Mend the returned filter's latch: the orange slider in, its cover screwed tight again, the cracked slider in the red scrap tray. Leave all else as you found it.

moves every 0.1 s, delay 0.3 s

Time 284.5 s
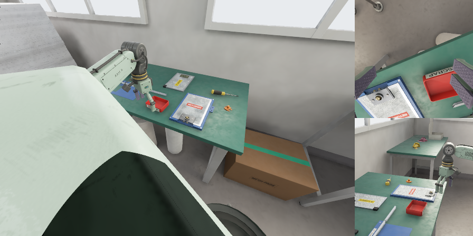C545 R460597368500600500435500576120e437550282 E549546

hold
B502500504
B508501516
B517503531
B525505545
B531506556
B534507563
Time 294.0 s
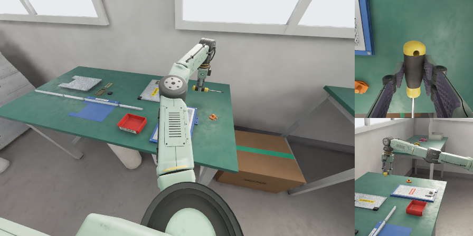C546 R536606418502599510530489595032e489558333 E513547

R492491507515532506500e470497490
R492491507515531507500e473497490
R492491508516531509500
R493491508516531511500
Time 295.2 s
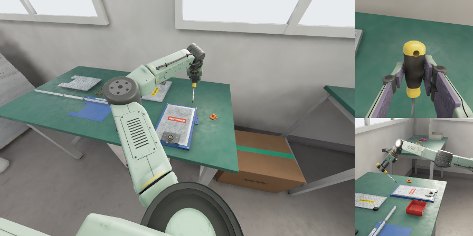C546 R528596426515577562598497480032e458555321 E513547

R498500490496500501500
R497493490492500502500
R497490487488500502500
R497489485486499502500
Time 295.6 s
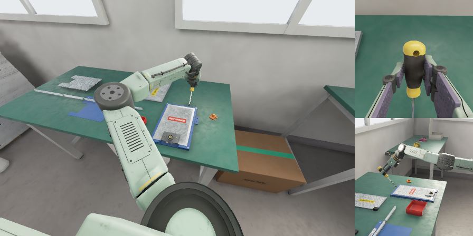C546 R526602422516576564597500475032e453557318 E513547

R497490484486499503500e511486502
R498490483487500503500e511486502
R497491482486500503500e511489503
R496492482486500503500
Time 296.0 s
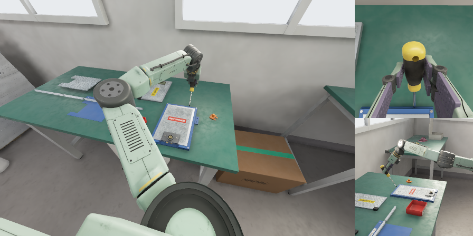C546 R524598418514584552597500475033e455554319 E513547

R496493482486500504504
R495494482486500504500
R495495482487500504500e511500506
R495497483488500504500e509506507
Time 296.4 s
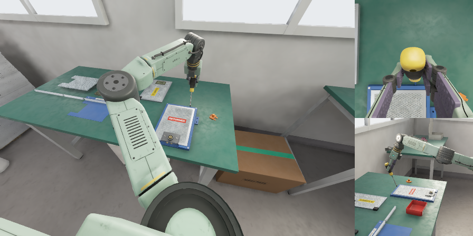C546 R523593409509594533597499475032e461549320 E513547

R496499485488500503500
R496500486489500503500
R496501488490500503500
R497502491492499502500
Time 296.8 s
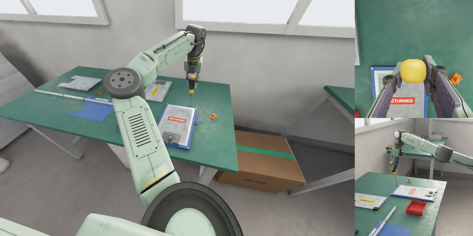C546 R521590402504599515597500475032e465549323 E513547

R498503492494499502500
R498502494496500502490
R499500497497500501500
hold
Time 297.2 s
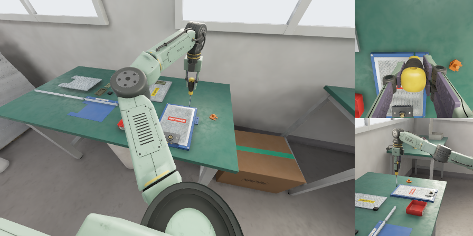C546 R519590397502600503597499476032e467549324 E513547

hold
hold
R501488501
R500477501499501500500
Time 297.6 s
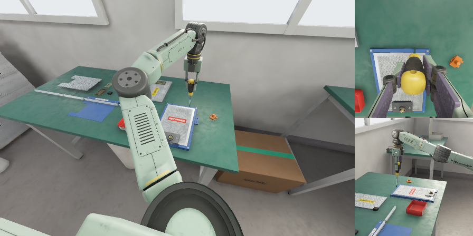C546 R519590396500600500597500476031e467549324 E513547

R497472491500503500500e500484493
R492475477500505500500e484483485
R486484461500507500500e466489477
R482494448500510500500e455496471
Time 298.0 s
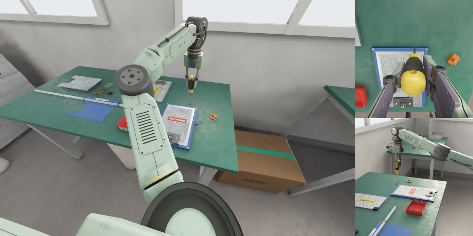C546 R519582394500600500596499474031e469545323 E513547

R480499443499512500500e453500467
R480500442498512500500e457502466
R480500442498512500500e461504465
R480501441499512500500e464506464
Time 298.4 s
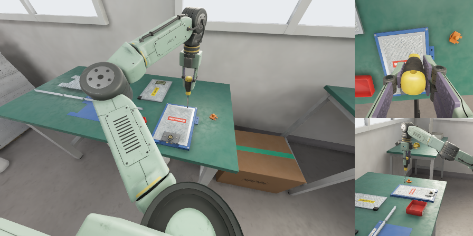C546 R511578374500600501592500460031e451542311 E513547

R481500442499512500500e467508464
R481500443498512500500e470509464
R484503452498510500500e475511469
R488507465499507500500e482511477
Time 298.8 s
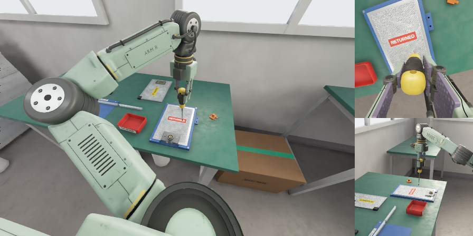C546 R504578352500600501584501446031e439543299 E513547

R493512479499504500500e488512487
R498515493e493510495
R500511499
hold
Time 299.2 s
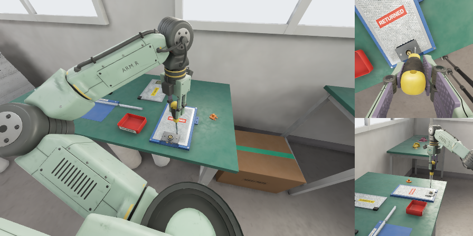C546 R497581332500600500576500435031e427549284 E513547

hold
R500501501
R500503501
R500505501
R500506500500496500500
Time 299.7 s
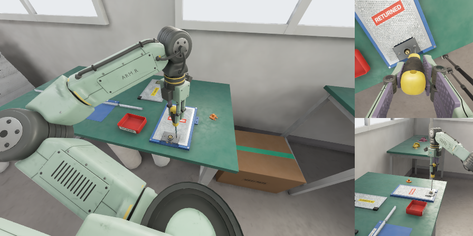C546 R497584332500600500576500435031e426550284 E513547

R500504499500477500500e499490491
R500503498500455500500e501476483
R501503497500444500500e504470480
R502503497500443501500e504481489
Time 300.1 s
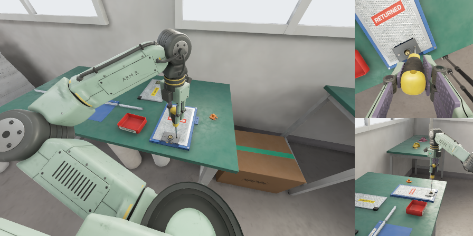C546 R497585332500600500580500440031e426549283 E513547

R503502498500443501500e502493497
R503502499499442500500e501498501
R503502500499443500500e501499502
R503502500499444500500e501501503
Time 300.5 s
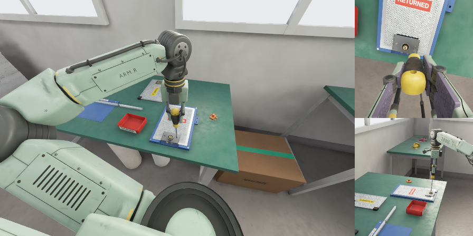C546 R498586331500600501598500517031e427541278 E513547

R503502500499443500500e501500503
R503502501500443500500e501500503
R503502502499442500500e501499503
R502502502499443500500e501501504
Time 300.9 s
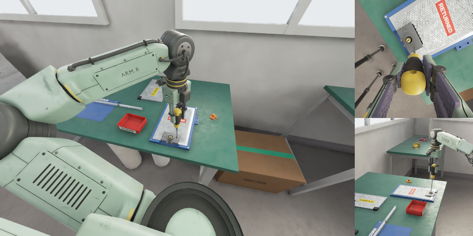C546 R499585331500600501560500580031e427541278 E513547

R501502502500443500500e500502503
R501502502500444500500e500503503
R500502503499444499500e501501503
R500502503499444499500e500503503
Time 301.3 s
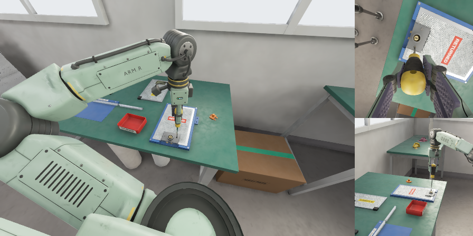C546 R500586332499600501468499595031e428540280 E513547

R499502503500444500500e500502502
R499502502500442500500e500499499
R498502502500442500500e499500499
R498502502500442500500e498503500
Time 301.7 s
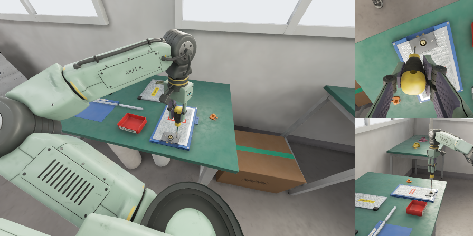C546 R500585333499600500408499539031e429541281 E513547

R497502501500444499500e499501498
R497502501500443500500e497501496
R497502500500443500500e497504498
R497502499500443500500e498501497
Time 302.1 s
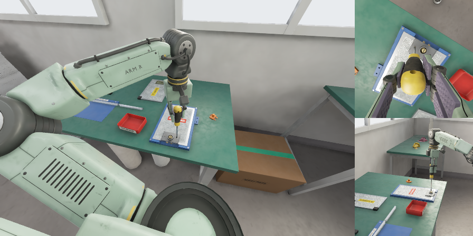C546 R499585334499600500411499455031e428540280 E513547

R497502498500443500500e498499495
R498502498500447500500e499498495
R499502499500467500500
hold
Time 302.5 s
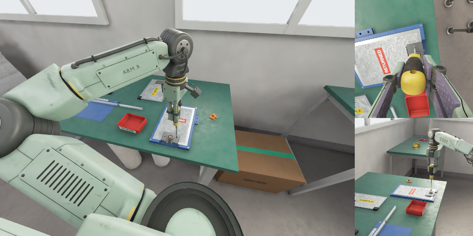C546 R498586334500600500476500403031e428541279 E513547

R500503500500498500500
hold
R500502500
R500499500e498506503
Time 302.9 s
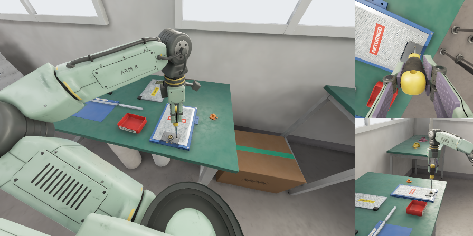C546 R497585333500600500516500401031e428539278 E513547

R500496500500504500500e498510507
R500496500500524500500
R501498501500545500500
R502500502500554500500e500517515
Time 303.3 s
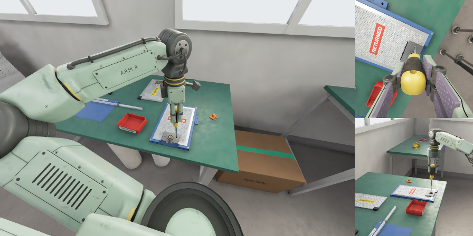C546 R497585333500600500514500401031e427541279 E513547

R503500502500556500500e502502506
R503499500500557501500e503494501
R503500500500556500500e502498502
R503500500500557500500e501502503
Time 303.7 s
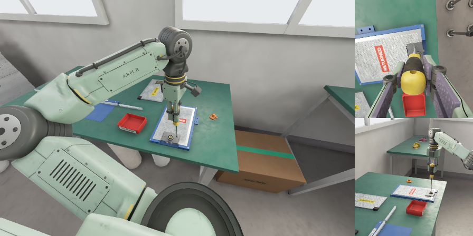C546 R498584334500600500451500413031e427549284 E513547

R503500499500556500500e501502503
R503499498500556500500e501503504
R502499498500557500500e500501501
R501500498500556500500e500497498
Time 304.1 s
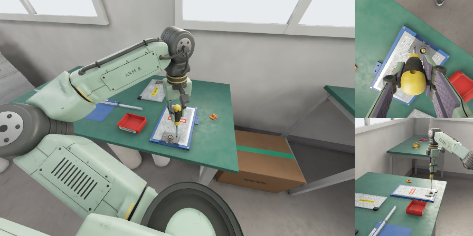C546 R499584334500600500401500490031e427548285 E513547

R501500497500557500500e499499498
R500500497500556500500e499502500
R499500497500555500500e499500498
R499500497500557500500e499495494
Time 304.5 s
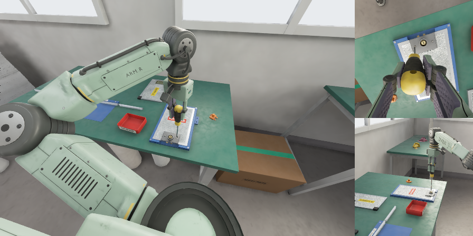C546 R500584333500600500421500561031e427548286 E513547

R499500497500558500500e499498496
R498500498500556500500e499502499
R498500499500556500500e498500497
R497500499500557500500e499497495
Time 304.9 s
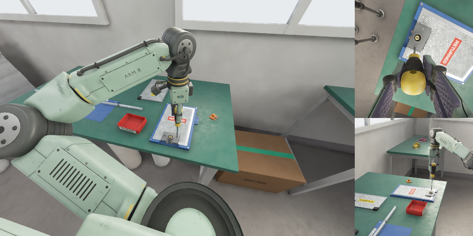C546 R500584331500600500505500600031e427548284 E513547

R497499499500556500500e498500497
R497499500500555500500e498503499
R498500501500552500500e499498497
R499500501500532500500e500495496
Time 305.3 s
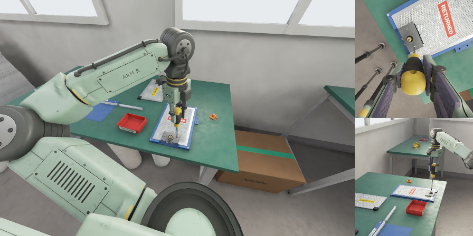C546 R499584331500600500579500562031e426548283 E513547

R499500500500512500500
hold
R500500500
hold
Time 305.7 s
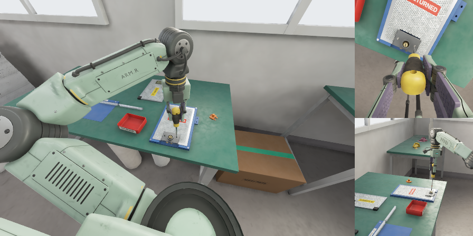C546 R498584331500600500599500516031e426547282 E513547

R501499501
R501500501
R500503501
R500506500501497500500
R501504500501477500500e501488491
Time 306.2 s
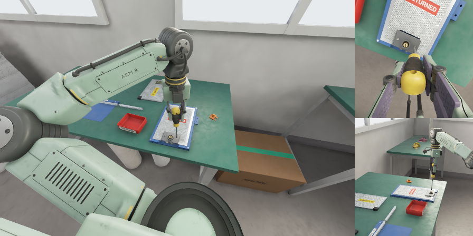C546 R498584331500600500599500516031e426547282 E513547

R502502500500455500500e505474485
R503502500500445500500e504483491
R503502500500444500500e501499501
R503502501500444500500e500502504
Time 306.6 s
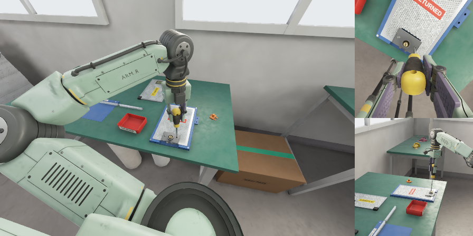C546 R498585331500600500587500549031e427542279 E513547

R502502502500443499500e501498501
R502502502500443499500e501499501
R502502502500443500500e501501503
R501502503500443500500e500504504
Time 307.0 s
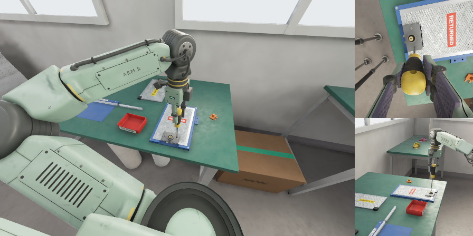C546 R500586332500600500521500598031e428541279 E513547

R500502503500443499500e500502502
R500502503500444500500e500501502
R500502503500442500500e500502502
R499502502500444500500e500500499
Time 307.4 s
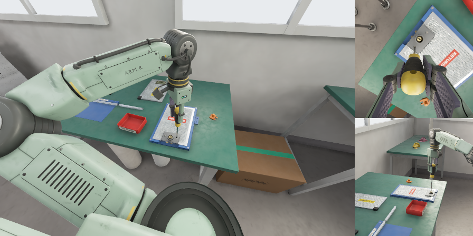C546 R500585333500600500440500580031e428541281 E513547

R498502502500444500500e499500498
R497502502500442500500e498502499
R497502501500442500500e498501498
R497502500500443500500e498500497
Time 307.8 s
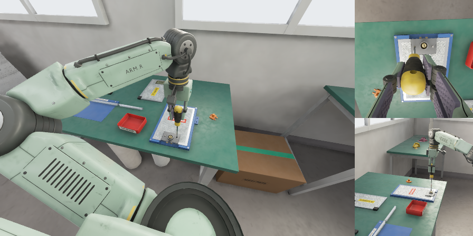C546 R500585334499600500402499518031e429540281 E513547

R497502500500444500500e498503498
R497502500500443500500e498503498
R498502499500443500500e498503499
R498502498500442500500e498502498
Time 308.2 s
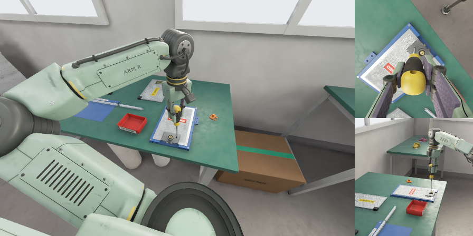C546 R498585334500600500430500429031e428541280 E513547

R498502498500447500500e498500496
R499502499500467500500
R500502500500488500500
hold
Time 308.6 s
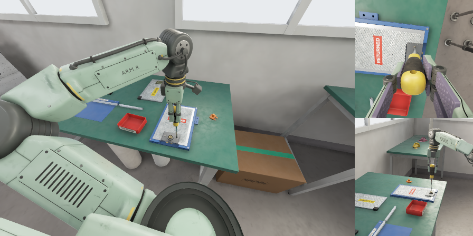C546 R498585333500600500496500400031e428541279 E513547

hold
R499499500
R499496500500504500500
R500495500500523500500
R502497501500545500500
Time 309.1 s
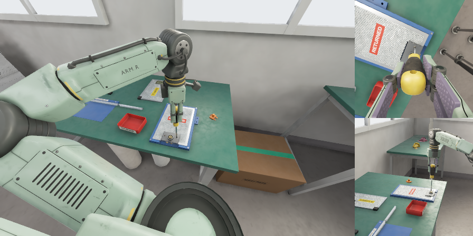C546 R498585333500600500516500401031e428540278 E513547

R502500502500555500500e499522517
R502501502500556500500e501511511
R503500501500556500500e502500504
R503500500500556500500e502496501
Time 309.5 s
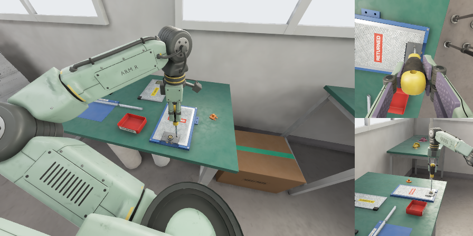C546 R498584333500600500471500404031e427547283 E513547

R503500500500556500500e502500503
R503499500500556500500e501500502
R502499499500556500500e501501502
R502500498500556500500e500503503
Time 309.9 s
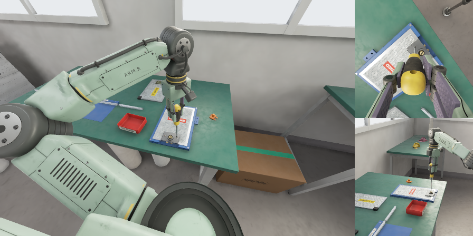C546 R499584334500600500409500460031e427548285 E513547

R502500497500557500500e500500501
R501500497500557500500e500498498
R500500498500556500500e499501499
R500500498500557500500e499501499
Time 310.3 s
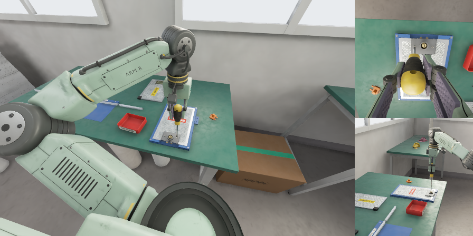C546 R500584333500600500409500542031e428548286 E513547

R499500498500557500500e499497496
R499500497500556500500e499496495
R498499498500557500500e498501498
R498499499501557500500e498504499
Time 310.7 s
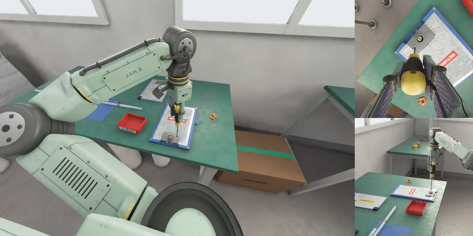C546 R500584332500600500473500596031e427548285 E513547

R498500499500557500500e499500497
R498500499500557500500e499496495
R497500500500556500500e498500497
R497501500500553500500e499499497
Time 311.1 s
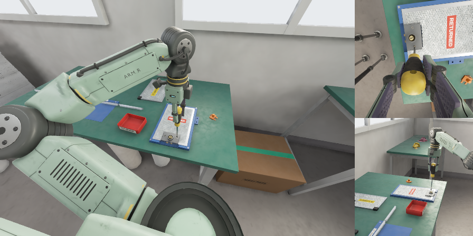C546 R499584332500600500545500589031e427549284 E513547

R498504500500532500500
R500505500500508500500
R502504500500478500500e501488492
R503502500500455500500e503480489
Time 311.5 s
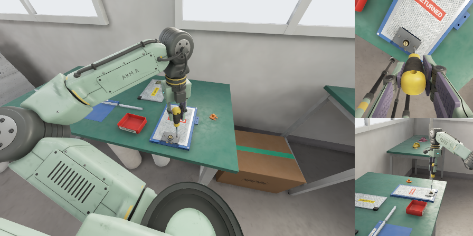C546 R498584331500600500598500520031e426548283 E513547

R503502500500444500500
R503502501500444500500e502489494
R503502501500443500500e500499500
R503502502500442500500e499504504
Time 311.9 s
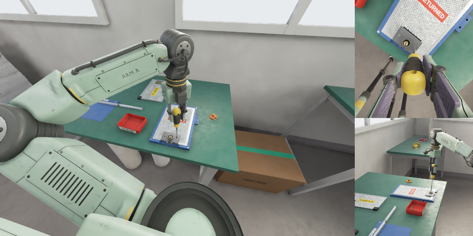C546 R499585331500600500582500557031e427541279 E513547

R502502502500442500500e500501502
R501502502500443499500e500501501
R501502502500442499500e500502502
R501502503500443500500e501499501
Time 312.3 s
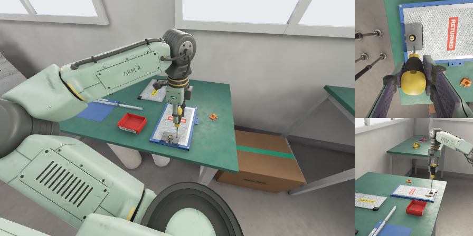C546 R500585332499600500510500599031e428541280 E513547

R500502503500443500500e501500501
R499502503500443500500e499504503
R498502502500442500500e498505503
R498502502500443500500e499501499
